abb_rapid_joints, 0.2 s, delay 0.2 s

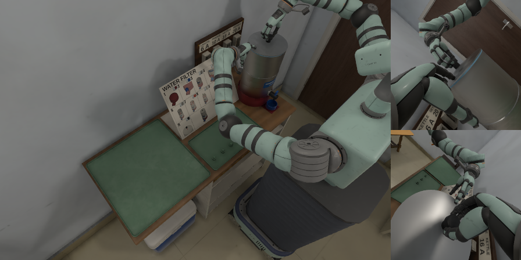R joints 88 68 -67 81 150 -88 -21, 523 -218 1189, 0 -1 -100, 20 98 -1, 25, tips 13 21 104, 18 58 105, 3 58 105. L joints 64 14 -26 69 114 -74 -28, 534 -100 1137, 3 -58 -82, -3 82 -58, 58, tips 12 11 103, 13 -84 105, 6 -36 62. Torso joints 323. Base. Camera 31 680 1870, 41 -37 -83, -67 -75 0
T_ROB_R: MoveAbsJ [88.0,68.0,-66.9,80.8,150.4,-87.9,-21.2], vmax, fine, tool0;
T_ROB_R: g_MoveTo 24.6;
T_ROB_R: Set_thumb [13.0,21.0,104.2];
T_ROB_R: Set_index [18.0,57.9,104.5];
T_ROB_R: Set_middle [3.1,58.3,104.5];
T_ROB_L: MoveAbsJ [63.9,14.0,-25.8,69.4,114.1,-73.7,-27.9], vmax, fine, tool0;
T_ROB_L: g_MoveTo 58.0;
T_ROB_L: Set_thumb [12.3,10.5,103.2];
T_ROB_L: Set_index [13.0,-83.9,105.2];
T_ROB_L: Set_middle [5.5,-36.2,61.8];
Set_torso [323.2];
Set_base [0.0,0.0,0.0];

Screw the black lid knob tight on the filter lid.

T_ROB_R: MoveAbsJ [94.2,76.3,-76.0,99.2,120.4,-66.5,24.1], vmax, fine, tool0;
T_ROB_R: g_MoveTo 9.6;
T_ROB_R: Set_thumb [15.0,40.0,99.2];
T_ROB_R: Set_index [17.5,48.7,101.9];
T_ROB_R: Set_middle [3.5,53.9,102.9];
T_ROB_L: MoveAbsJ [64.1,13.9,-26.1,68.6,113.9,-73.9,-28.0], vmax, fine, tool0;
T_ROB_L: g_MoveTo 43.0;
T_ROB_L: Set_thumb [12.0,11.0,103.1];
T_ROB_L: Set_index [13.7,-73.5,107.1];
T_ROB_L: Set_middle [5.6,-36.3,61.4];
Set_base [0.1,-0.1,0.0];
